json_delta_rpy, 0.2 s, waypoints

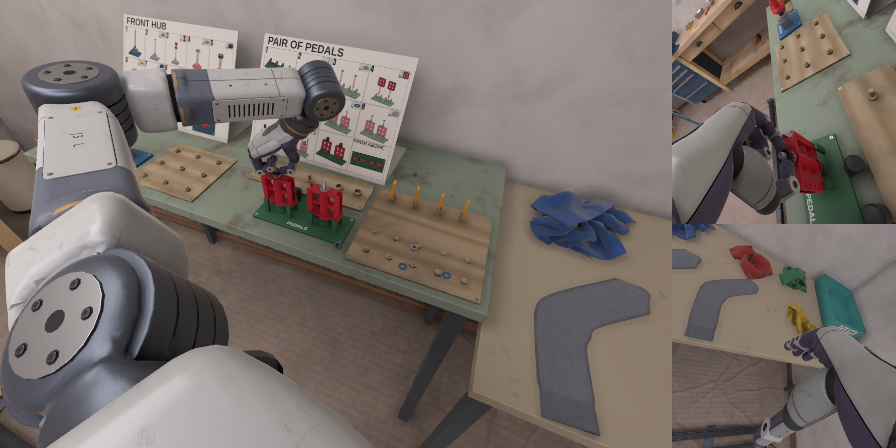R 426 -441 254, 0 0 -100, 100 0 0, 96, tips 15 -12 123, 21 106 124, 4 106 125, -13 107 122, -28 104 102. L 391 558 106, 0 0 -100, 60 -80 0, 4, tips 19 -32 106, 18 -60 108, 7 -44 70, -10 -40 63, -21 -39 56. Base. Head 47 46. Camera 105 59 535, 47 51 -72, 74 -68 0

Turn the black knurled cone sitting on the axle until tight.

{"right": {"position": {"x": -0.6, "y": 0.2, "z": 0.3}, "thumb": {"thumb_x": -0.1, "thumb_y": 0.0, "thumb_z": 0.0}}, "left": {"position": {"x": 0.0, "y": 1.3, "z": -1.0}, "rotation": {"roll": -0.2, "pitch": -0.4, "yaw": -25.5}, "grip": 0.00, "thumb": {"thumb_x": 2.4, "thumb_y": -24.8, "thumb_z": -15.1}, "index": {"index_x": 5.1, "index_y": 23.2, "index_z": -16.3}, "middle": {"middle_x": 0.0, "middle_y": 0.0, "middle_z": -2.3}, "ring": {"ring_x": 0.0, "ring_y": 0.0, "ring_z": -3.0}, "little": {"little_x": 1.0, "little_y": 0.0, "little_z": -2.0}}, "base": {"forward": 0.0, "left": 0.1, "turn_left": 0.0}}
